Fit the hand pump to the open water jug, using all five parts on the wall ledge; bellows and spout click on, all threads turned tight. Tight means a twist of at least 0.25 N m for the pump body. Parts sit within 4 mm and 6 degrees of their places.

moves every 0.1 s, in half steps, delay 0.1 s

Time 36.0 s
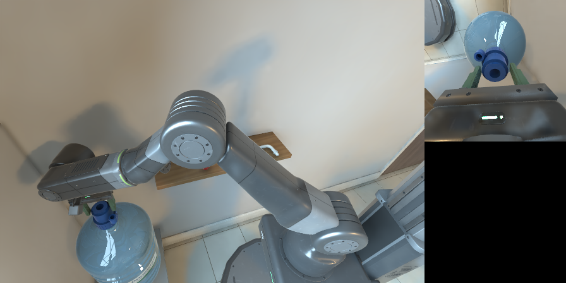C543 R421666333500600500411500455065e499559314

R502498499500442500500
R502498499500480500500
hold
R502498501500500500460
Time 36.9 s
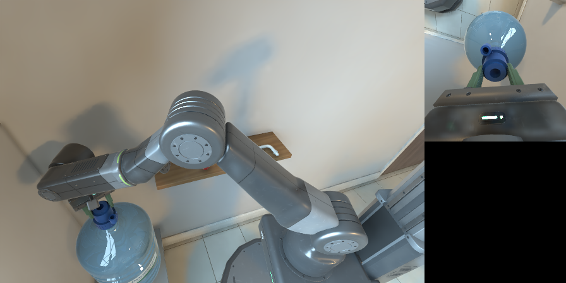C543 R421666333500600500425500433051e499560314

R502498499500500500490
R502500499500500500490
R502502499500500500490
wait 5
R502502499500546500500
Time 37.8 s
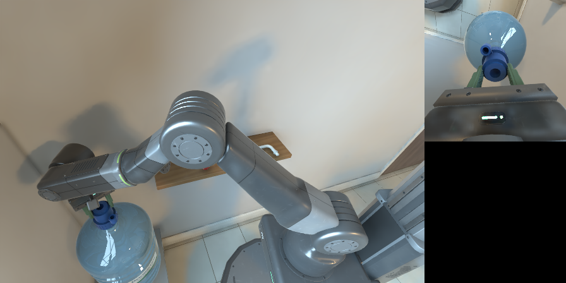C543 R421666333500600500425500433051e499560314

R502502499500590500500
R502502499500604500500
R501502498500604500500
R501502498500606500500
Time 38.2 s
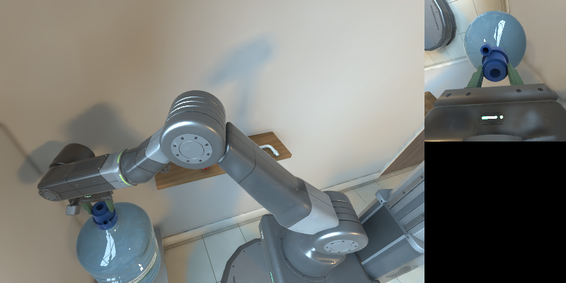C543 R422666333500600500400500490051e499560314

R501502498500606500500
R501502498500606500500
R501502498500606500500
R498502499500606500500
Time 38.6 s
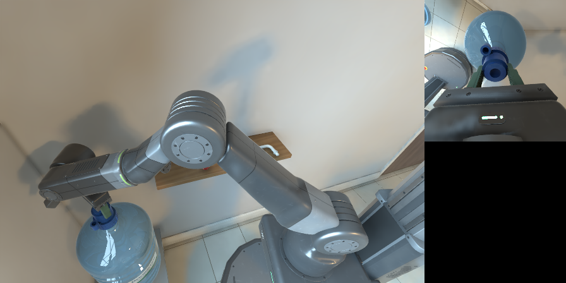C543 R422666333500600500424500565051e499560314

R498502499500604500500
R498502499500604500500
R498502499500606500500
R498502499500606500500
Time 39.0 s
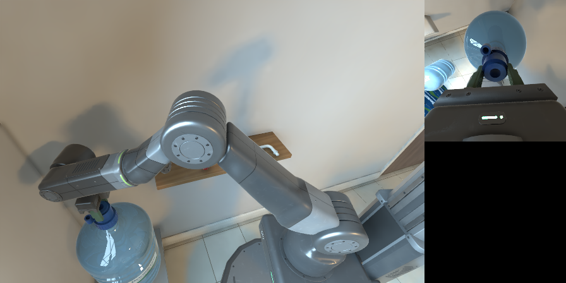C543 R422666333500600500504500600051e499560314

R498500501500606500500
R498500501500606500500
R498500501500606500500
R499500502500606500500
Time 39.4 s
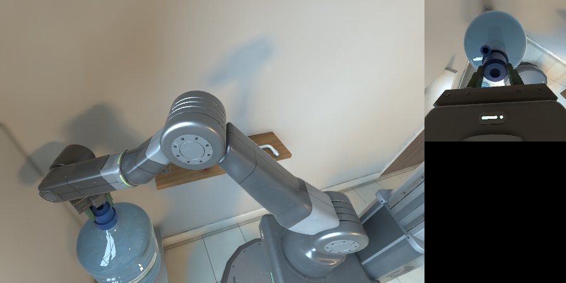C543 R422666333500600500575500566051e499560314

R499500502500606500500
R499500502500606500500
R499500502500604500500
R499500502500604500500
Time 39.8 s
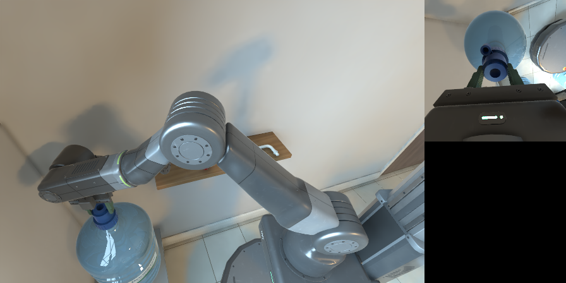C543 R422666333500600500600500493051e499560314

R501500502500606500500
R501500502500606500500
R501500502500606500500
R501500502500606500500
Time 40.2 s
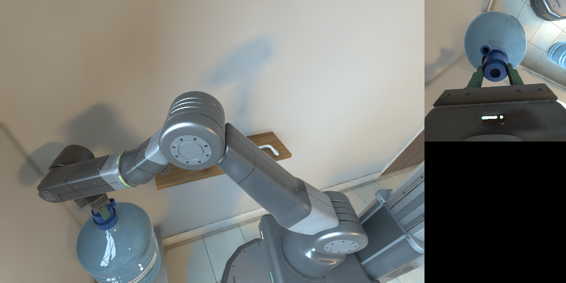C543 R421667333500600500564500423051e499560314

R501498502500598500514
R501498502500560500500
R504498501500522500500
hold
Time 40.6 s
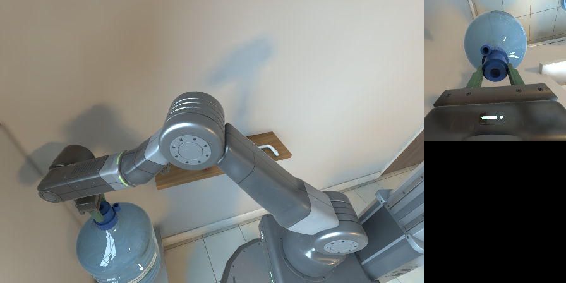C543 R422667333500600500521500402065e499560314

R502498501500492500500
R500498500500456500500
R500500500500418500500
R502498499500400500500
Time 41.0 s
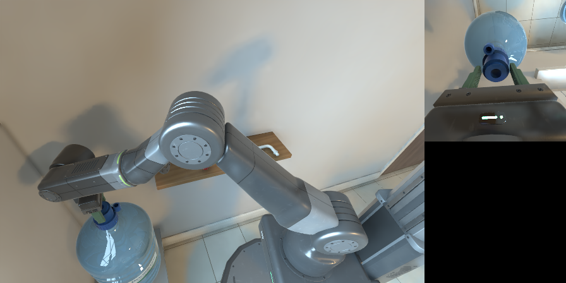C543 R421667333500600500552500414065e498560314

R502498499500398500500
R502498499499398502500
R502498501500398500500
R502498501500398500500
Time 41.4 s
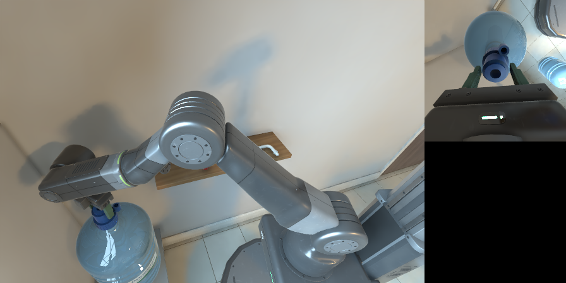C543 R422667333500600500597500476065e499560314

R501500498500398500500
R502498499500398500500
R502498501500398500500
R502498501500398500500
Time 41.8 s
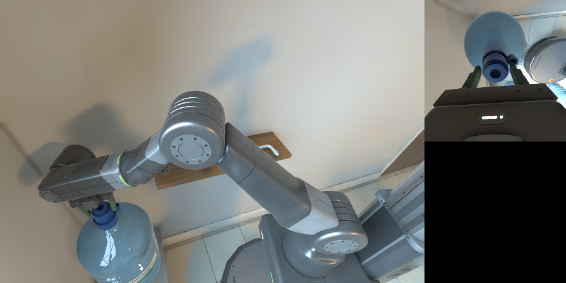C543 R422667333500600500590500543065e499560314

R501498498500398500500
R501498498500398500500
R502498501500398500500
R502498501500400500500
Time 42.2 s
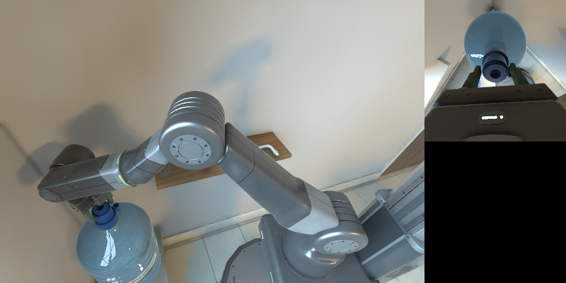C543 R421667333500600500523500597065e499560314

R502498499502400501500
R502500499502398501500
R502498501500398500500
R502498501500398500500
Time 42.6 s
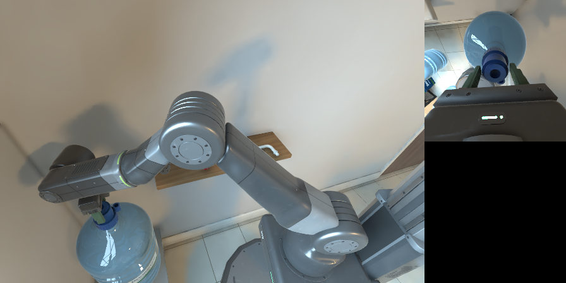C543 R421667333500600500448500586065e499560314

R502498499500398500500
R502498499500398500500
R500498500500398500500
R500498500500398500500
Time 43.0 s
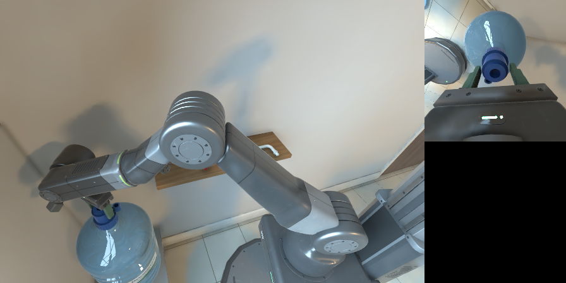C543 R421667333500600500403500524065e499560314

R502500499500398500500
R502500499500398500500
R502498501500398500500
R502498501500398500500
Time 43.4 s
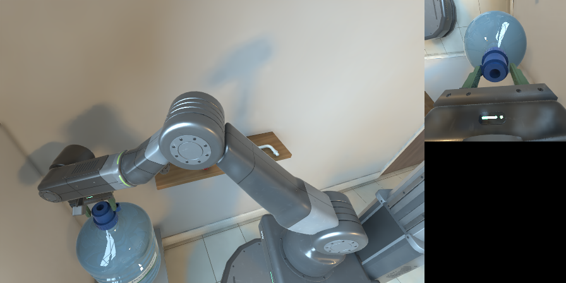C543 R421667333501600500415500448065e498560314

R502498501499406502500
R502498499499442502500
hold
R501498498502498501500
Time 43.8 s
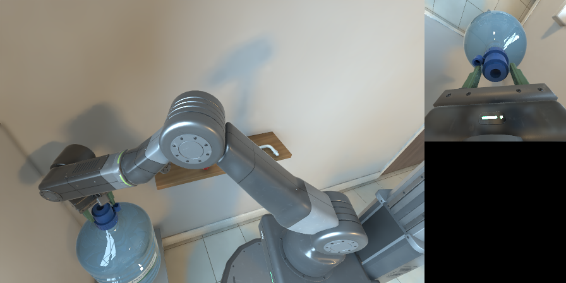C543 R422667333500600500446500416065e499560314

R500498500502500501460
R502498501500500500460
R502498501500500500460
hold
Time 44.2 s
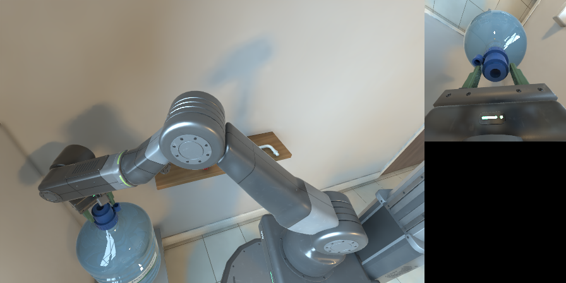C543 R421667333500600500446500416061e499560314

R502498499500500500460
R502498499500500500490
R502498499500500500490
R502498499500500500490
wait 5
R502500501500544500500
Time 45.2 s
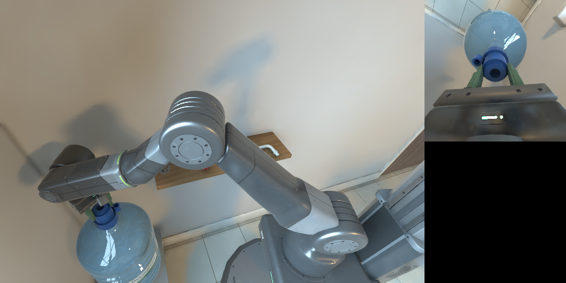C543 R421667333500600500446500416051e499560314

R502500501500588500500
R502500499500602500500
R502500499500602500500
R502500499499600502500
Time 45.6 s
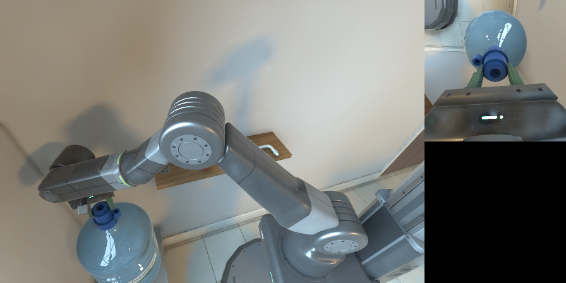C543 R422667333500600500404500473051e499560314

R501500498499602502500
R501500498499602502500
R501500498499602502500
R501500498499602502500
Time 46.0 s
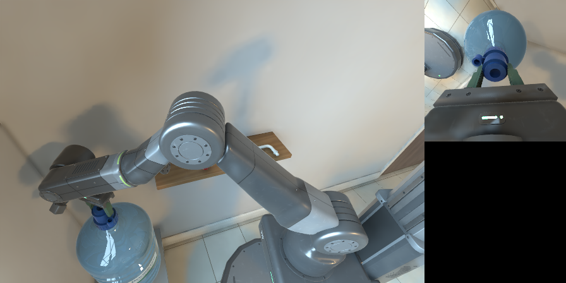C543 R422667333501600500412500548051e499560314

R500500500499602502500
R498500499499602502500
R498500499499602502500
R498500499499602502500
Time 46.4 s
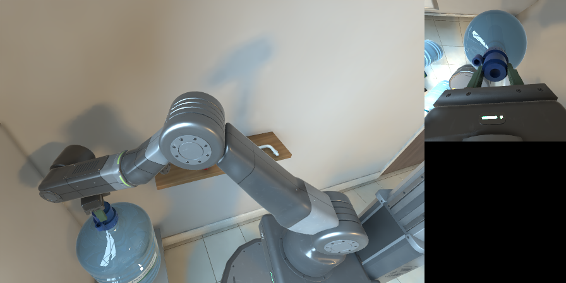C543 R422667333501600500472500596051e498560314

R498500499501602502500
R498500499501602502500
R498500501501602502500
R498500501501602502500
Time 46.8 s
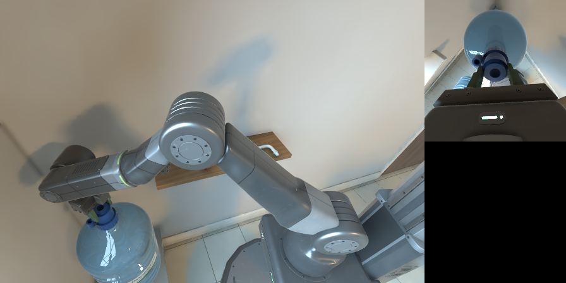C543 R422667333501600500540500592051e498560314

R499500502502602501500
R499500502502602501500
R499500502502602501500
R499500502502600501500
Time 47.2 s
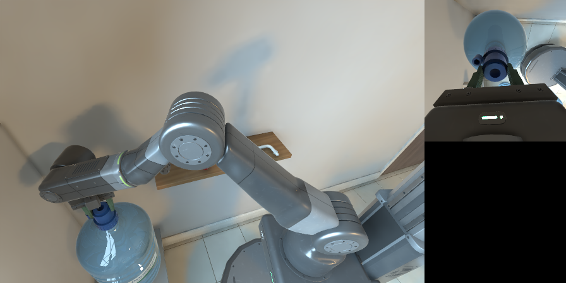C543 R422667333500600500593500537051e498560314

R499500502502600501500
R499500502502602501500
R501500502502602501500
R501500502500602500500
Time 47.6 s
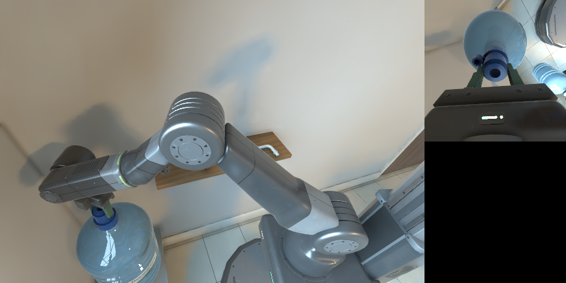C543 R422667333500600500588500452051e498560314

R501500502500602500500
R501500502500602500500
R501500502500596500514
R501500502500558500500
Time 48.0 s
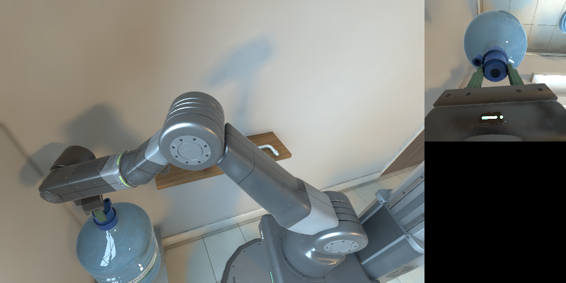C543 R421667333500600500538500407051e498560314

R502498501500520500500
R502498501
R502498499500492500500
R502498501500454500500
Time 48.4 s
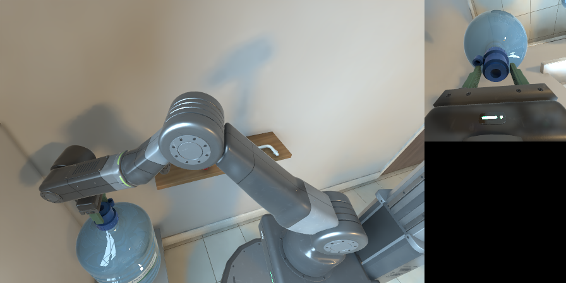C543 R422668333500600500523500403065e498560314

R502498501500416500500
R502498499500402500500
R502498499500400500500
R500498500500398500500
